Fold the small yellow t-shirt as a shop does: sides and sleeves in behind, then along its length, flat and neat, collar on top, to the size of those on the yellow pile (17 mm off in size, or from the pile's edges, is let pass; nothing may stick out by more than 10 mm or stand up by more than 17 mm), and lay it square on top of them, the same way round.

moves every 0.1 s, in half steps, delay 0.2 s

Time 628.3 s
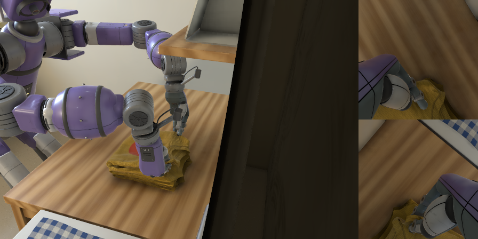C530 R497628410525564573496576435000t516538625i521552626m503548626r487547622e409581393 L506628449491563423475424440000t510432612i520461621m504413626r487414622e471572537

L502500506t505522510i501486504m500521500r500521500
L504498513t504543513i501472505m500516500r500516500
L505498522t501540512i502473505e500492519
L506496525t502530507i501479503
L505496522t503514502i500489501
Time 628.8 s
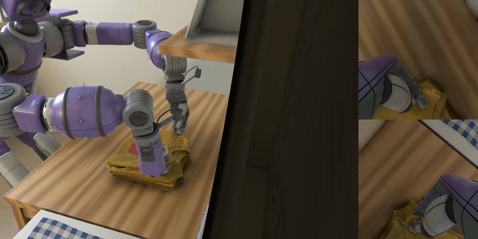C530 R497628410526564573496576435000t516538625i521552626m503548626r487547622e409581393 L506628451491563423475424440000t511453620i521448623m504429626r487429622e471571540

L505498515i499493500
L505502509
L506504506501500502500i500498500
L509506508499500504500
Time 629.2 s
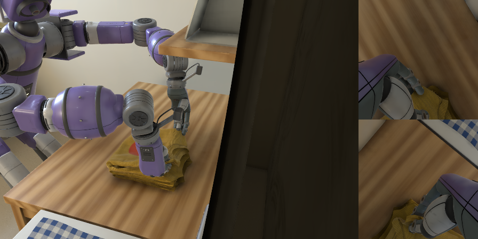C530 R497628410526564573496576435000t516538625i521552626m503548626r487547622e409581393 L507628455491563423475424440031t514476624i521430625m504429626r487429621e471571543

L509508510499500504500
L512510511499498504500
L513510508498500507500
L513510508498500507500
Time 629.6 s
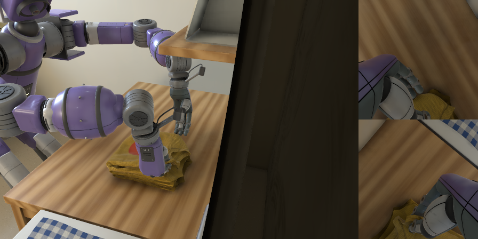C530 R497628410526564573496576435000t516538625i521552626m503548626r487547622e409581393 L509629456490563423477423440032t515476625i521429625m504429626r487429621e471572543

L511508509499500504500
L509506508499500503500
L508504504
hold
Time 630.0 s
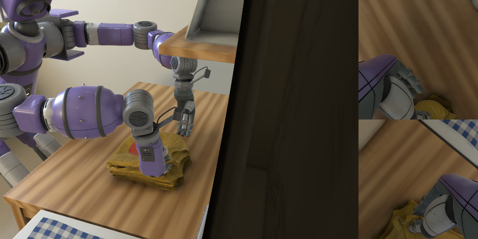C530 R497628410526564573496576435000t516538625i521552626m503548626r487547622e409581393 L511631458487562422480422441032t515476625i521429625m504429626r487429621e471574543

L500500500
hold
hold
L499502498
L499506496
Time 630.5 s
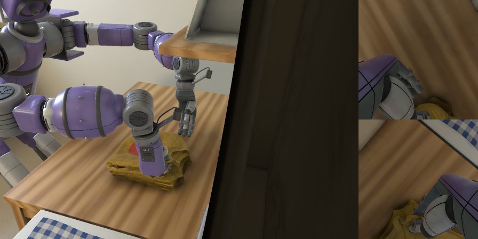C530 R497628410526564573496576435000t516538625i521552626m503548626r487547622e409581393 L512631459487561422480421442032t515476625i521429625m504429626r487429621e471575543

L496512495
L496516495
L496518493
L495516491
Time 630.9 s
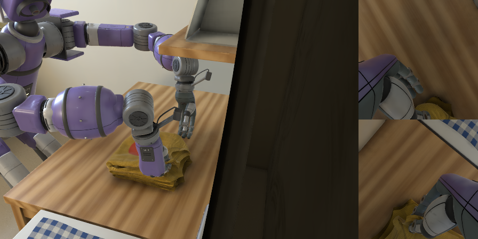C530 R497628410525564573496576435000t516538625i521552626m503548626r487547622e409581393 L512634458487561422480421442032t515476625i521429625m504429626r487429621e471576542

L494512489
L494508489
L496506489
L496502489
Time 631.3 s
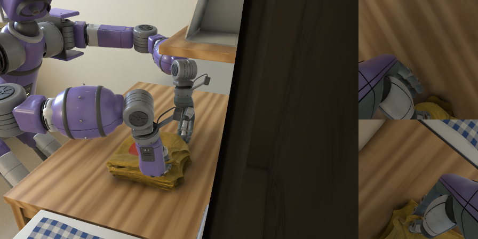C530 R497628410525564573496576435000t516538625i521552626m503548626r487547622e409581393 L510636456487561422480421442032t515476625i521429625m504429626r487429621e471577541

L496500487
L497500484
L498500486
L498500492
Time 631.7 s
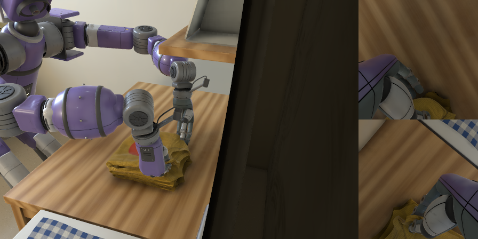C530 R497628410525564573496576435000t516538625i521552626m503548626r487547622e409581393 L510637453487561422480421442032t515476625i521429625m504429626r487429621e471577538

hold
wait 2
L499502498t500494500i500505500m500506500r500505500
L497504499
L496502499i500505500m500506500r500505500
